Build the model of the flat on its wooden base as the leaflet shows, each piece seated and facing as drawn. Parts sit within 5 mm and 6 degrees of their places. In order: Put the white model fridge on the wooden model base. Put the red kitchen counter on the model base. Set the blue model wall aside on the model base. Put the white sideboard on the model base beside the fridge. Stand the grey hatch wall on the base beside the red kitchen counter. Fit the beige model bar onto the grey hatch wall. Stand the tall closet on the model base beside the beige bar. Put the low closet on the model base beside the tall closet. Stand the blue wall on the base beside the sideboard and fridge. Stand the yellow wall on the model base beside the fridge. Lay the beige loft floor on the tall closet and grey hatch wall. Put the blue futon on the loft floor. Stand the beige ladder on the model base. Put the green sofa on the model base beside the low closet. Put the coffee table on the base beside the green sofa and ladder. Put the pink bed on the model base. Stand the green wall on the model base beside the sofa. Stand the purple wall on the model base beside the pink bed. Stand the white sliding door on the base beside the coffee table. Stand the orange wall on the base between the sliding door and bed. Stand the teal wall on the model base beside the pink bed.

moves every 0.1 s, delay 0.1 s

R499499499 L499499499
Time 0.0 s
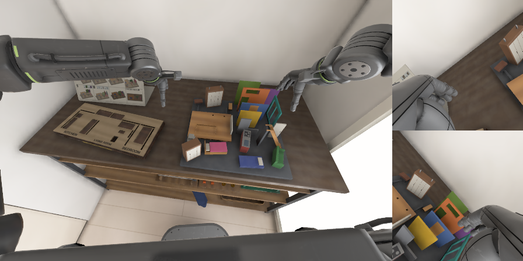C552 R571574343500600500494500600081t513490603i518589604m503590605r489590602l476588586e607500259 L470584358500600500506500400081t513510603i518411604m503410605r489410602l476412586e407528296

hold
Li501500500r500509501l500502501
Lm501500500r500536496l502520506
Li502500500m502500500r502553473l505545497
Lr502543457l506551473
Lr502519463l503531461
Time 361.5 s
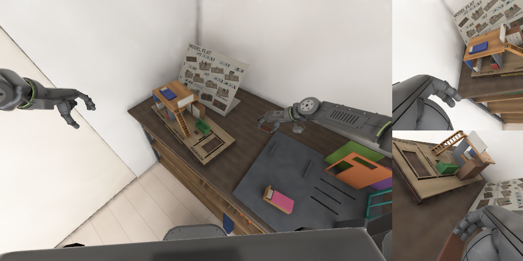C552 R579633359501600505418498557041t513511605i519565605m505565605r492535547l481535543e617559280 L416577325499600500489500401060t513497605i520425605m505425605r492467556l482467550e370546241

R427489504505508501500e484484525
R426488504504507501500e478482531
R426488503504507502500
R427489503504507502500
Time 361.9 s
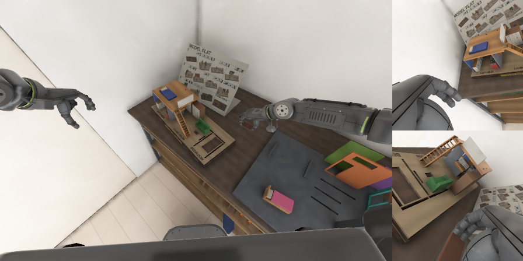C552 R557630361502600509423496563041t513511605i519565605m505565605r492535547l481535543e613554287 L417577325499600500489500401060t513497605i520425605m505425605r492467556l482467550e370546241

R427489503504508501500
R427489504504508501500
R427490504505508501500
R427493505505508501500
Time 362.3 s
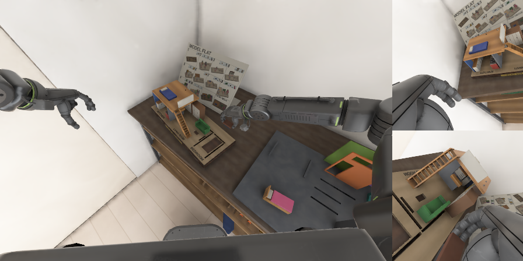C552 R534627362503599513428493569041t513511605i519565605m505565605r492535547l481535543e604553297 L417577325499600500489500401060t513497605i520425605m505425605r492467556l482467550e371546241

R428496505505508501500
R429503505505508501500e450523528
R433510504505508501500e447526525
R446521503504507501500e453527518
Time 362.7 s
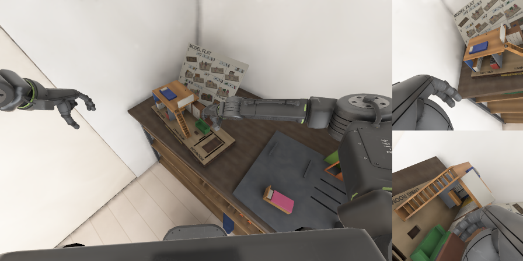C552 R512627364503599517433490574041t513511605i519565605m505565605r492535547l481535543e591559305 L417577325499600500489500401060t513497605i520425605m505425605r492467556l482467550e371546241

R461530501e462529511
R479535500t500520497r500501500e474528504
R491536499e483525500
R498526499501501500500
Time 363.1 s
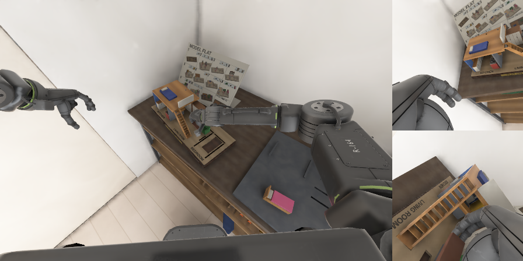C552 R500635365504598519437488577041t512511605i519565605m505565605r492536547l481535543e579567310 L417577325500600500489500401060t513497605i520425605m505425605r492467556l482467550e371546241

hold
R501506499
hold
hold
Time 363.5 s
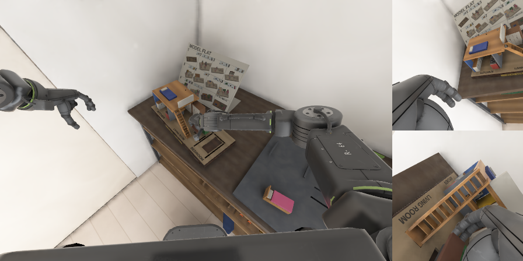C552 R499641365504598520438487577041t512511605i519565605m505565605r492536547l481535542e577572310 L417577325500600500489500401060t513497605i520425605m505425605r492467556l482467550e371546241

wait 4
R502499499
hold
hold
hold
R500501500500500499500
R499503501501499498500t502520496
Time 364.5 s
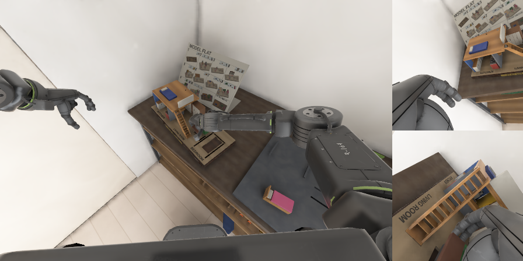C552 R500641365504598520438487577041t512511605i519565605m505565605r492536547l481535542e577572310 L417577325500600500489500401060t513497605i520425605m505425605r492467556l482467550e371546241

R499506501
R499507500
R500506499
R501505499
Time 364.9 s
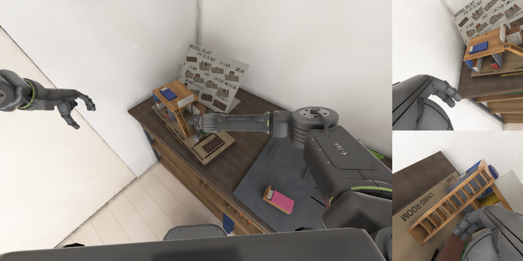C552 R499643365505598520437488576041t512511605i519565605m505565605r492536547l481535542e575573310 L417577325500600500489500401060t513497605i520425605m505425605r492467556l482467550e371546241

R501503497498500500500
R501502496496500501500
R501502498492500501500
R502503501489500502500
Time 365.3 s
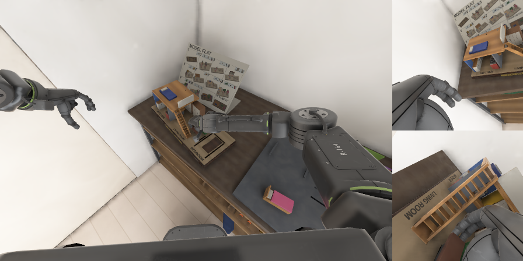C552 R499644365505598517437490577041t512512605i519565605m505565605r492536547l481535542e575573310 L417577325500600500489500401060t513497605i520425605m505425605r492467556l482467550e371546241

R502505504486499503500
R502505505486499503500
R502503504489500503500
hold
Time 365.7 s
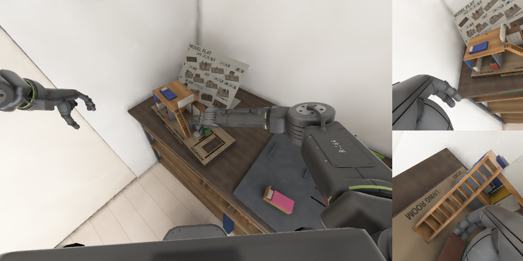C552 R500645366503600504436498577041t512512604i519566605m505566605r492536547l481535542e573570311 L417577325500600500489500401060t513497605i520425605m505425605r492467556l482467550e371546241

hold
hold
hold
hold
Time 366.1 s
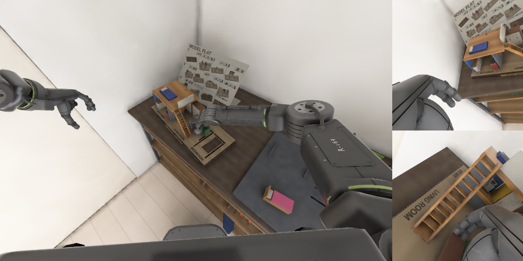C552 R499646366501600500437501577041t512512604i519565605m505565605r492536547l481535542e572569312 L417577325500600500489500401060t513497605i520425605m505425605r492467556l482467550e371546241

Rt502514498i500493499m500492498
Rt501505500i500498500m500497500
Rt500499500i500501500m500501500
Rt500499500i500502500m500502500
Rt500499500i500502500m500502500
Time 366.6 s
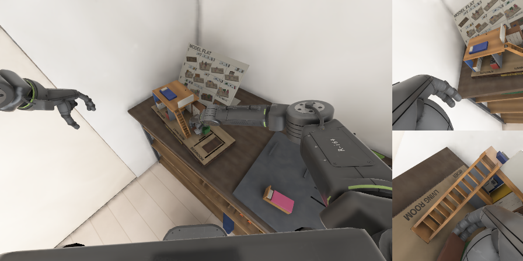C552 R499646366502600500437501577044t512510605i520566605m505566605r492536547l481535542e572569312 L417577325500600500489500401060t513497605i520425605m505425605r492467556l482467550e371546241

Rt500498500i500502500m500502500
Rt500495500i500505500m500505500r500499501l500500501
Ri500505500m500506500r500499504
Ri500504500r500499503l500499503
Rr500499505l501498505
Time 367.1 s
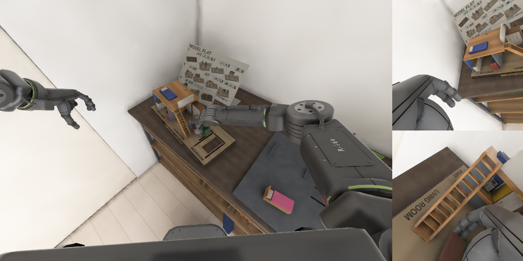C552 R499646366502600500437501577053t512506605i520571605m505572605r492535549l481535543e572569312 L417577325500600500489500401060t513497605i520425605m505425605r492467556l482467550e371546241

R501498499r500499504
R501491499r500499504l500500502
R502482498500499500500l500500501e504487502
R504469496500497500500l500500501e510479502
